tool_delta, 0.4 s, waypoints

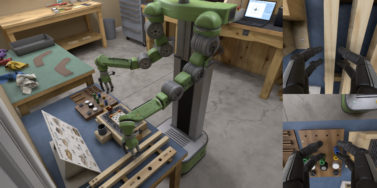R -320 874 1247, 0 100 0, 65 0 -76, 33, tips 19 -25 147, 18 25 146, -18 25 147, -18 -25 147. L -116 955 714, 0 100 0, 66 0 -75, 36, tips 18 26 146, 18 -26 146, -18 -26 147, -18 26 147. Base. Camera 1663, -4 60 80, 100 6 0

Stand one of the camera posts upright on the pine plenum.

R500500500500500500499t500500500i500500500m500500500r500500500 L500500504500500499499t500498500i500502500m500504500r500497500 B500500500
